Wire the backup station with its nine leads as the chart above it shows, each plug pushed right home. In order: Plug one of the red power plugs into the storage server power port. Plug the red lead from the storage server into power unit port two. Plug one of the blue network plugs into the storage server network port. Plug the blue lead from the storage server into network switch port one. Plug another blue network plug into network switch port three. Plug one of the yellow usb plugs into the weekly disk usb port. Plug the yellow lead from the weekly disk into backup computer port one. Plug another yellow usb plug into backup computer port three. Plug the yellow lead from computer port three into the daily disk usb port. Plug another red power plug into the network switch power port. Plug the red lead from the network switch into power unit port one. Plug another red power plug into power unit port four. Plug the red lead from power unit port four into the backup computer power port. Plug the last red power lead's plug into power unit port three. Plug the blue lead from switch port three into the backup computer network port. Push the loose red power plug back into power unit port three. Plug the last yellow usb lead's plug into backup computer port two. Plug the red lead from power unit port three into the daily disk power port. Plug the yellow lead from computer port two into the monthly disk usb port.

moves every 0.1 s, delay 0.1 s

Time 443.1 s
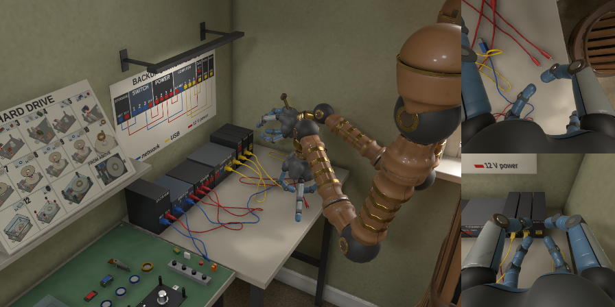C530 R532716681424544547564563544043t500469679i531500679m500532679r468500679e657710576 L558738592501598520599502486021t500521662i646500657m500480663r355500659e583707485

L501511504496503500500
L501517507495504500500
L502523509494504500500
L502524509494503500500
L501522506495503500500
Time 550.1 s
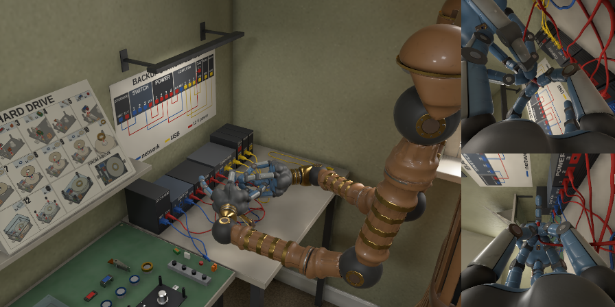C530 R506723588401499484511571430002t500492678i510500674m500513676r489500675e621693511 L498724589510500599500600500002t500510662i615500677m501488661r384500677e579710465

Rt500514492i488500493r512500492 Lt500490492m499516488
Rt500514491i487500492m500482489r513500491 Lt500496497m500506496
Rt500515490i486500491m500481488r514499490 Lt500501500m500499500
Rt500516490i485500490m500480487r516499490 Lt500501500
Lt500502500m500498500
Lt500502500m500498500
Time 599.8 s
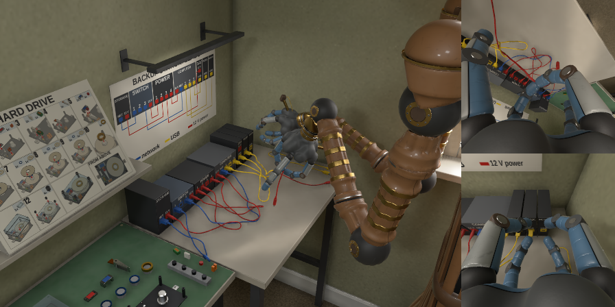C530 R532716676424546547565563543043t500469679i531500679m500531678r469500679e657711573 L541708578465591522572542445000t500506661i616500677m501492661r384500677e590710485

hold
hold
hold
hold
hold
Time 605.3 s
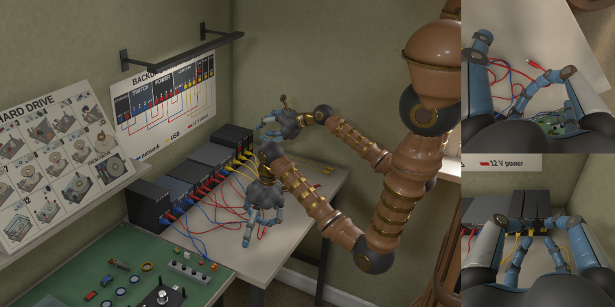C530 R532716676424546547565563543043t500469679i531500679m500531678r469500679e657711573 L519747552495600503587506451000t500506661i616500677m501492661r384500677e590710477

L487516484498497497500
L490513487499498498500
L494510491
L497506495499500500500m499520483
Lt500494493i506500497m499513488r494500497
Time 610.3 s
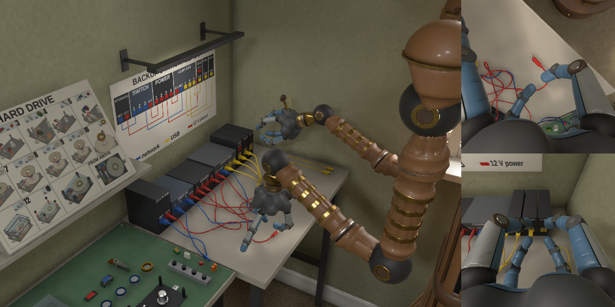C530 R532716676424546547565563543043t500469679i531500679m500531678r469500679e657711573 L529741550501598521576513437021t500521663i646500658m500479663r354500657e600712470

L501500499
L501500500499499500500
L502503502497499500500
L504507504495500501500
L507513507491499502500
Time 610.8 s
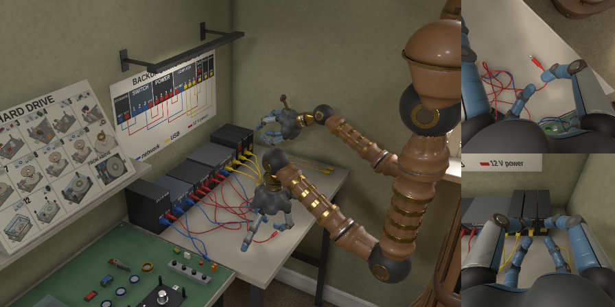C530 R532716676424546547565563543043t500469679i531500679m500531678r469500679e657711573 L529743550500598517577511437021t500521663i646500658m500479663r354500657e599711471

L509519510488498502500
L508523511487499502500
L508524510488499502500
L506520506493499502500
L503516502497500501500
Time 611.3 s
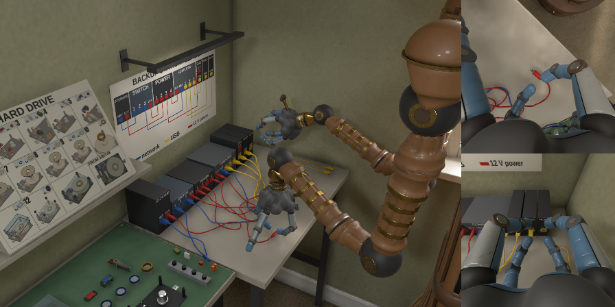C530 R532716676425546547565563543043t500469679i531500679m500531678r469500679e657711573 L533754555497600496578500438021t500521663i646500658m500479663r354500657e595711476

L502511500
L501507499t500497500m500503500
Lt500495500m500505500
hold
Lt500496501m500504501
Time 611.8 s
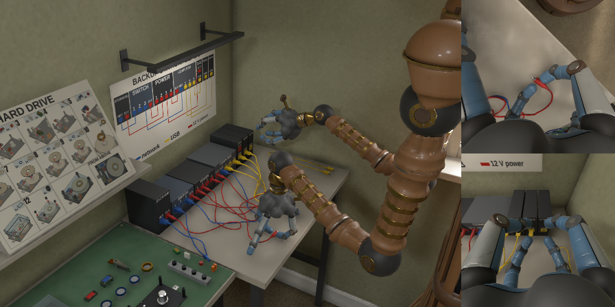C530 R532715676424546547565563543043t500469679i531500679m500531678r469500679e657711573 L533758555497600496578500438013t500516662i647500656m500484662r354500657e595711476

Lt500497501m500503501
Lt500496498i496500504m500506496r503500503
Lt500493495i493500506m500512491r507500506
Lt500493494m500513490r508500506
Lt500493495i492500507m500512492r508500506
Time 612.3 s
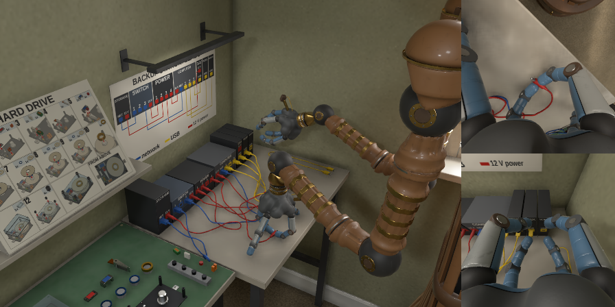C530 R532716676424546547565563543043t500469679i531500679m500531678r469500679e657711573 L533758555498600496578500438004t500512661i647500657m500488660r358500661e595711476

Lm500510493r508500506
Lr508500505
Lt500494496m500509494r508500505
Lr508500505
Lr508500505
Lr508500505
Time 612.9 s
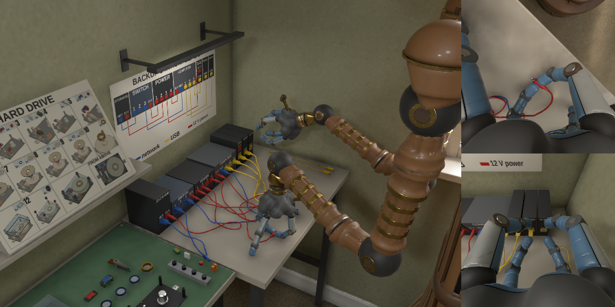C530 R532716676424546547565563543043t500469679i531500679m500531678r469500679e657711573 L533758555498600496578500438004t500512661i647500657m500488660r368500668e595711476

Lt500494496m500509494r508500505
Lm500508495r508500505
Lr508500505
Lr508500505
Lr508500505
Lt500495496
Lt500495497r508500505
Lm500507496
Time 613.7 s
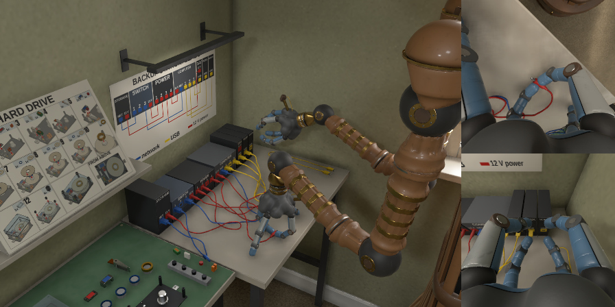C530 R532716676424546547565563543043t500469679i531500679m500531678r469500679e657711573 L533758555497600496578500438004t500512661i647500657m500488661r369500669e595711476

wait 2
Lr508500505
Lt500496497m500506496
hold
Lr508500505
Le496500499
Lm501505497
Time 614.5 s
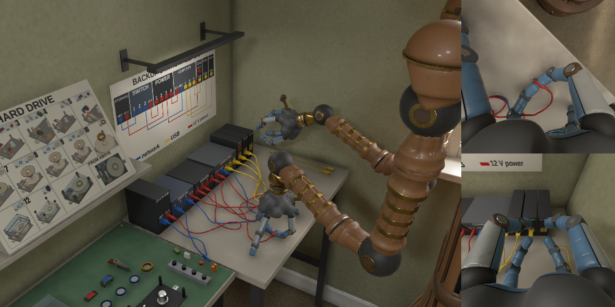C530 R532716676424546547565563543043t500469679i531500679m500531678r469500679e657711573 L533758555497600496578500438004t500512661i647500657m500488661r369500669e595711476

hold
hold
hold
hold
Le495500498
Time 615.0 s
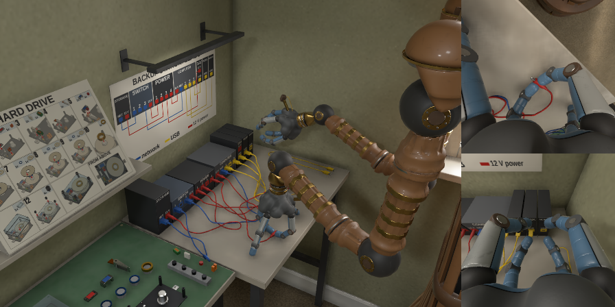C530 R532715676424546547565563543043t500469679i531500679m500531678r469500679e657711573 L533758555497600496578500438004t500512661i647500657m500488661r370500670e594711476

hold
hold
hold
Le493499497
hold
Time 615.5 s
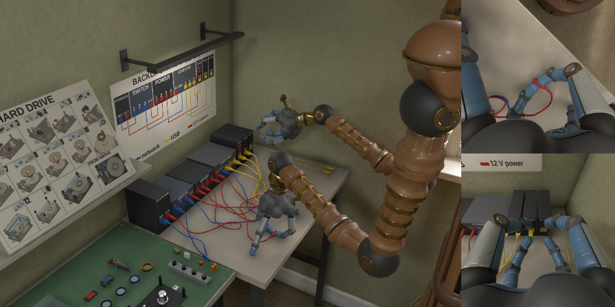C530 R532715676424546547565563543043t500469679i531500679m500531678r469500679e657711573 L533758555497600496578500438004t500512661i647500657m500488661r370500670e593711475

Le491499495
hold
Le487500494
Le483499491
Le481498490
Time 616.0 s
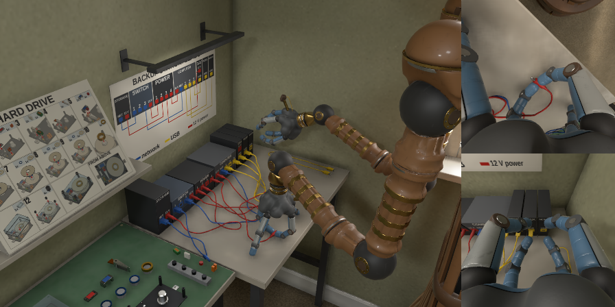C530 R532716676424546547565563543043t500469679i531500679m500531678r469500679e657711573 L533758555497600496578500438004t500512661i647501657m500488661r370500670e589711472

Le478497489
Le476497488
Le475496488
Le474495489
Le473493489
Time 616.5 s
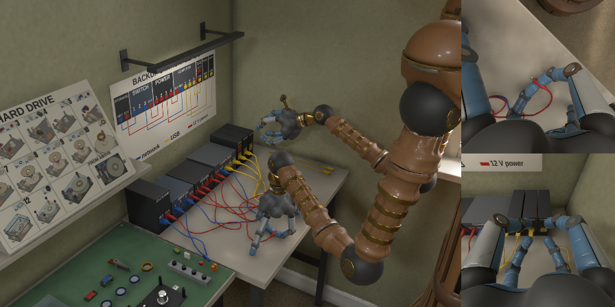C530 R532715676424546547565563543043t500469679i531500679m500531678r469500679e657711573 L533758555497600496578500438004t500512661i647501657m500488661r370500670e577709465

Lm499505497r508500505e473493490
Le473492492
L502505499498500501500e473491493
Lr507500504e473491494
Le474490495
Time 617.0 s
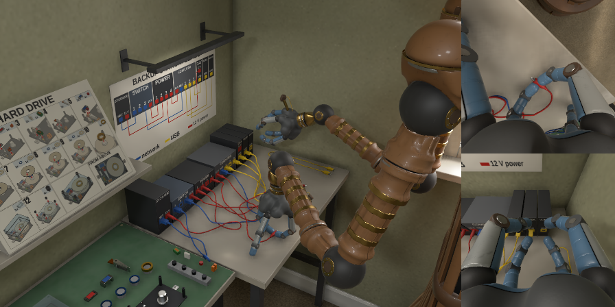C530 R532715676424546547565563543043t500469679i531500679m500531678r469500679e657711573 L533758555497600496578500438004t500512661i647500656m500488661r371500670e563705459

Le474489496
Le473488497
Le473488498
Le474487499
Le474486500
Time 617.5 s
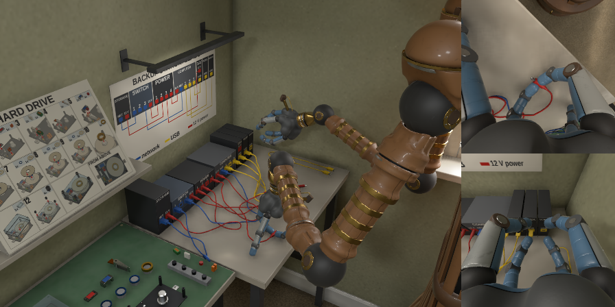C530 R532715676424546547565563543043t500469679i531500679m500531678r469500679e657711573 L533758555497600496578500438004t500512661i647500656m500488661r371500670e550698456

Le474485501
Le474484502
Le474484503
Le475483504
Le475483505
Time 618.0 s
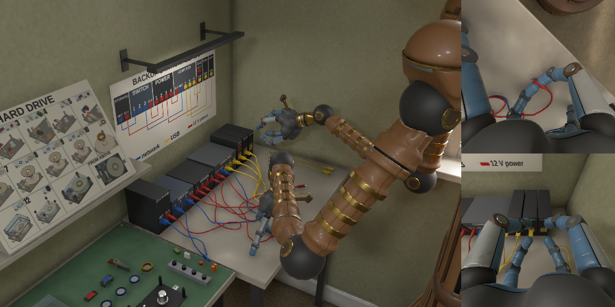C530 R532715676424546547565563543043t500469679i531500679m500531678r469500679e657711573 L533758555497600496578500438004t500512661i647500656m500488661r371500670e536689454

Le475482507
Le476481508
Le477480509
Le478480510
L502503499e482484509
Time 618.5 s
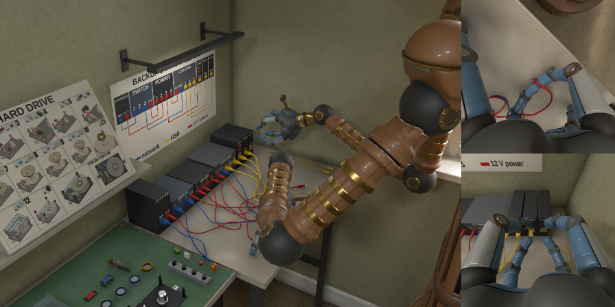C530 R532715676424546547565563543043t500469679i531500679m500531678r469500679e657711573 L533758555497600496578500438004t500512661i647500656m500488661r371500670e523679455

L501500499e490491508
L501495499t500497498m500506496r507500504e492492506
L501487498m501505497r507500504e488488506
L500480497t500498499i492499506m501503498r502500501e489488503
L499475498i492500506r499500499e492491501
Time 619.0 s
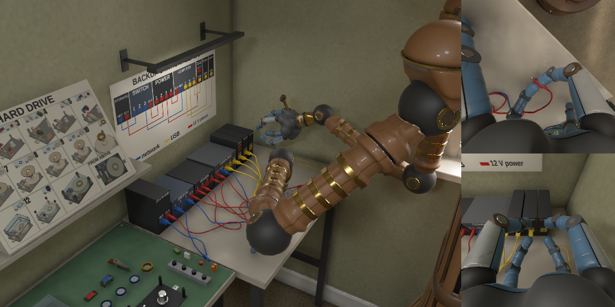C530 R531716676425546547565563543043t500469679i531500679m500531678r469500679e657711573 L533752555496600495578500438005t500512662i639500663m500488662r378500674e517673456

L498474499502497500500r494500496e496494496
L495475503506492499500i495500503r491500494
L492478507510486497500i499500500r490500494
L490481512516479495500i502500499r492500495
R501500497498500500500 L488483516521473493500i504500497m499504498r494500496
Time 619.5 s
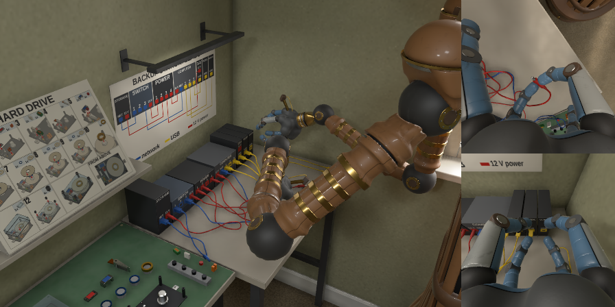C530 R531715676424546547565563543043t500469679i531500679m500531678r469500679e657711573 L529740558500599510590504457005t500513662i634500667m500488662r367500668e521675447

R500500491494499502500 L485484519523470491500e539529469
R500501483490499505500 L485485520524469488500e546531475
R499503473484498508500 L485486521524470485500e553533482
R498504464477497510500 L485487521525471482500e556533490
R498505457472496512500 L485487521524472479500
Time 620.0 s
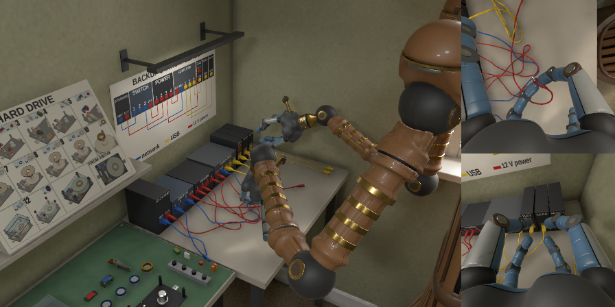C530 R530717663418547533556579526043t500469679i531500679m500531678r469500679e657711567 L521731571506584554598485513005t500513662i636500665m499488662r364500665e547692436

R497506453470495514500 L485487522524474476500
R497507452470495515500 L485490522524477474500
R497507451469495514500 L485493522523479472500
R497508451469495514500 L485496523522482470500
R497508451469495514500e495495472 L485499523522485468500
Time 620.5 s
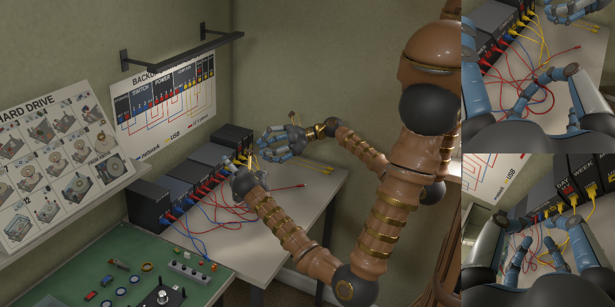C530 R528720635405532501531592478043t500469679i531500679m500531678r469500679e657710551 L512725585511548587563429531005t500513662i636500665m499488662r364500665e573706446

R497508451469495514500 L485501523522487467500
R496507453471495514500 L486503521521490468500e506505526
R497506458474496512500 L489503519518493472500e491500514
R498505466479497510500 L490502514514495478500
R499504477486498507500 L495501510510497484500
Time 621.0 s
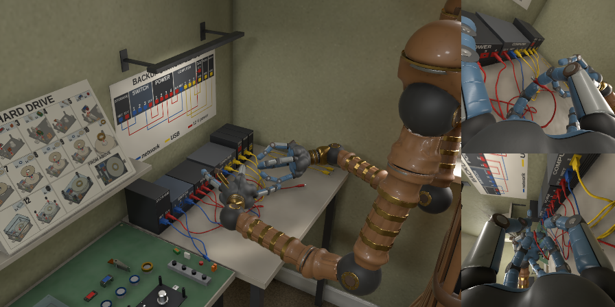C530 R526723611401505485514575435043t500469679i531500679m500531678r469500679e654706536 L504724596511507599508401506005t500513662i636500665m499488662r364500665e575708459

R500502487492498504500 L498500507506499491500
L500499503503499497500
R501500499
hold
hold
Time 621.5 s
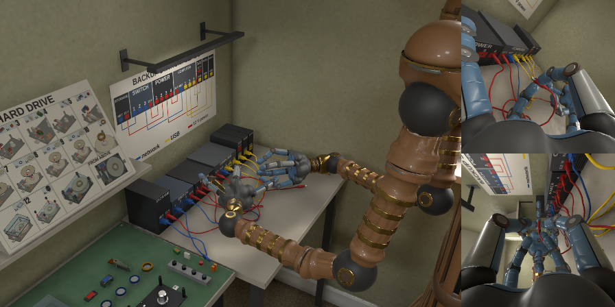C530 R525724607401500483512570430043t500469679i531500679m500531678r469500679e654706535 L503724598510500600499400500005t500513662i636500665m499488662r364500665e574708460

L502500500
hold
L503500501
hold
L503499501
L502499500
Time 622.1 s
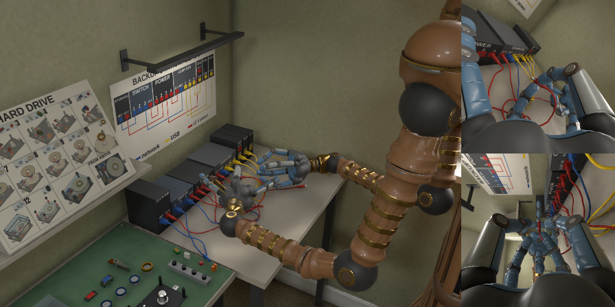C530 R525724607401500483513570430043t500469679i531500679m500531678r469500679e654706535 L503725598510500600500400500005t500513662i636500665m499488662r364500665e575708461

hold
Rt500501500i499500500r501500500
R499499498t500505500i495500500m500494500r504500500
R497499495500500499500m500490500
R492500490t500505500i495500500m500494500r505500500
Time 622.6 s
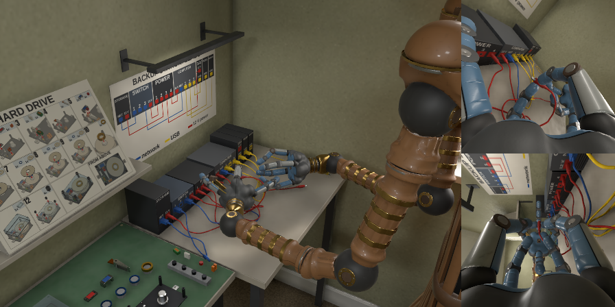C530 R524724606401501483513570430035t500472679i528500679m500527679r471500679e654706535 L503725598510500600500400500005t500513662i636500665m499488662r364500665e575708461

R487500485500501499500t500505500i495500500m500495500r505500500
R482500484500501498500t500505500i495500500m500497500r505500500
R480499484t500501500i499500500m500499500r501500500e495499499
R481500488t500505498i492500497m500492497r508500497 Lt500497498i501500500m501504497r499500499
R485500492t500501500i499500500m500499500r501500500
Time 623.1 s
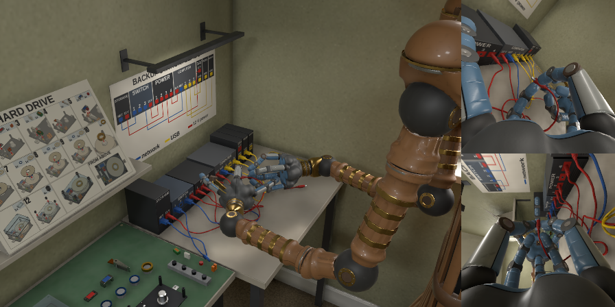C530 R514724598401503483514570430025t500477678i523500678m500522678r477500678e653705534 L503724598510500600500400500005t500513662i637500665m499488662r364500665e575708461

R490500495t500504499i494500498m500495498r506500498
R495499498t500498501i502500501m500503501r498500501
R499499500t500499501r499500501
Li501500499
Ri501500501m500501501
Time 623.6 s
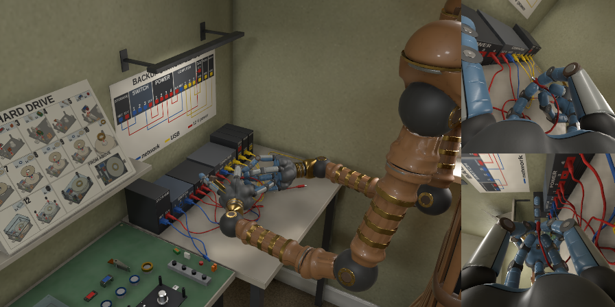C530 R511724597401503483514570430023t500478679i521500678m500521678r478500679e652706535 L503725598510500599500400500005t500513662i637500665m500488662r364500665e574708461

Rt500505500i496500501m500497501r504500501 Li500500499r499500500
Rr505500500 Li498500501
Rt500506500i495500500m500495500r506500500 Lr500501500
Rt500506500i494500500m500494500r506500500
Rt500505500i494500500m500494500r506500500
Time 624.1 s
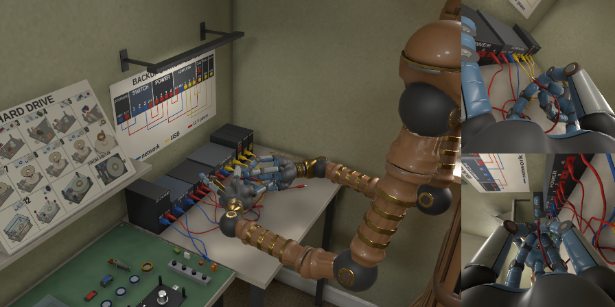C530 R511724597401503483514570430013t500485679i517500679m500517679r484500679e652706535 L503725598510500599500400500005t500513662i636500665m500488662r365500666e574708461

Rt500506500i494500500m500494500r506500500 Lr499500499
Rt500506499i493500499m500494499r507500499
Rt500506499i493500499m500493499r507500499 Li501500500
Rt500503498i496500498m500497498 Lr498500499
Rt500510495i485500492m500486492r514500492
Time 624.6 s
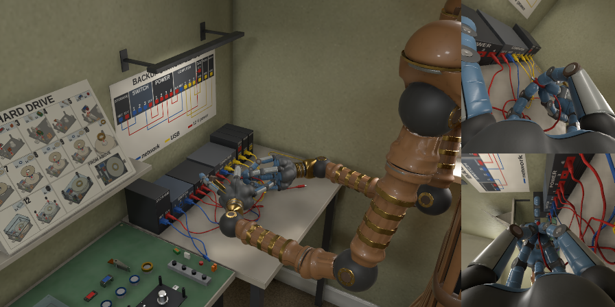C530 R511724597401503483514570430003t500490680i512500681m500513681r489500681e652705535 L503724598510500599500400500005t500513662i637500665m500488662r364500666e574708461

Rt500517490i475500484m500476485r524500484
Rt500521487i470500479m500470480r530500479 Li501500499
Rr529500480
Ri471500480
hold
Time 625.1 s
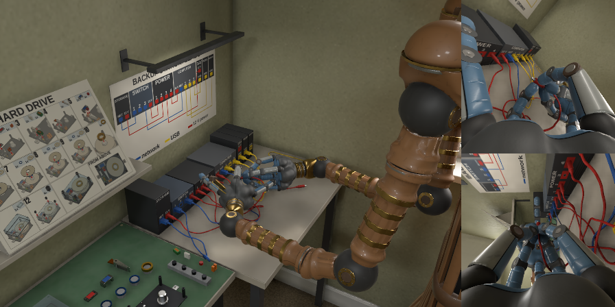C530 R511724597401503484514570430000t500492679i510500679m500512680r490500680e652705535 L503725598510500599500400500005t500513662i638500664m500488662r364500666e575708461

hold
Lt500498499m500503499r499500499
Lt500499500m500501500r499500500
Lt500501500m500499500r499500500
Lt500502500m500498500
Lt500503499m500498499r499500499
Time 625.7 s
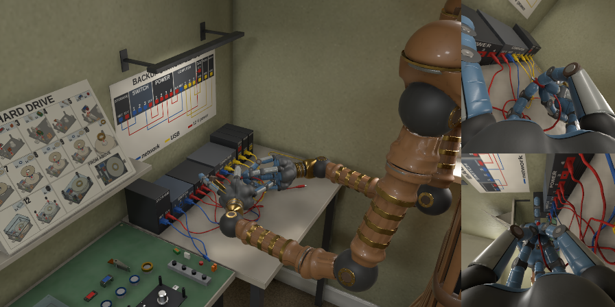C530 R511724597401503484514570430000t500492679i510500679m500512680r490500680e652705535 L503725598510500599500400500006t500513662i638500664m500487662r364499666e575708461

Lt500503500m500497500r504500502
Lt500507500i502500498m500492500r496500496
Li505500496m500492501r492501494
Lt500505501i506500495m500494501r491501493
Li505500496r487501489
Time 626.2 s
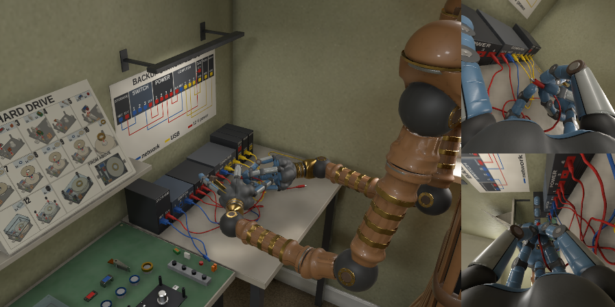C530 R511724597401503483514570430000t500492679i510500679m500512680r490500680e652705535 L503725598510500600500400500021t500521662i641500662m500479662r367500668e575708461

Li503500497r487501488
Li502500498
R500500500500500500500 L502499498r488501490
L502499494r490501492
L501498489i501500499
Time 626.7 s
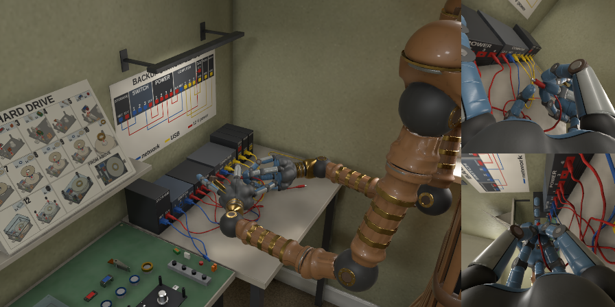C530 R511724597401504484515570430000t500492679i510500679m500512680r490500680e652705535 L503725597510500600500400500024t500522663i645500658m500478663r353499657e576709461

L499496481499500500500
L498494475497499502500r501501500
R500499500503501499500 L497489475493498504500r502500502
R499499501505502499500 L497485478491497505500e530504526
R498500502507502498500 L496482480489496506500r501500500e530502537
